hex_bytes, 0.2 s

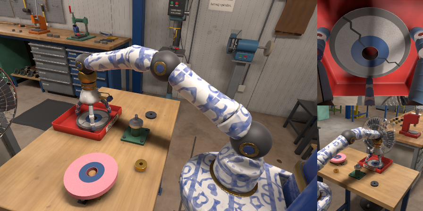R -261 476 640, 0 100 0, -69 0 -72, 142, tips 0 -82 146, 71 40 146, -71 39 146. Base. Camera 503, 4 52 85, 100 -8 0

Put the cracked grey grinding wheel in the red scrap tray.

80D8076BD8008008000008007B57DF8418287D87C382E7D9800800800
